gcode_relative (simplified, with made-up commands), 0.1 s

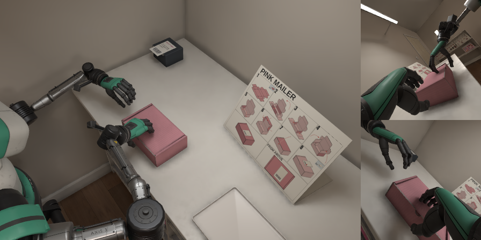R 529 72 875, 22 9 -97, 90 37 23, 63, tips 15 9 124, 21 85 125, 4 89 125, -13 86 121, -28 88 109. L 575 247 889, 22 -69 -70, -21 66 -72, 43, tips 15 -17 125, 21 -77 126, 4 -73 125, -12 -78 122, -27 -80 109. Base. Camera 227 -647 1820, 38 55 -75, 81 -59 -2

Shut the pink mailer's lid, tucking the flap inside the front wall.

T1 G91 G1 X0.0 Y0.0 Z0.0 A0.0 B0.0 C0.0 S61.6
T2 G91 G1 X-1.0 Y3.2 Z1.7 A0.0 B0.0 C0.0 S45.0
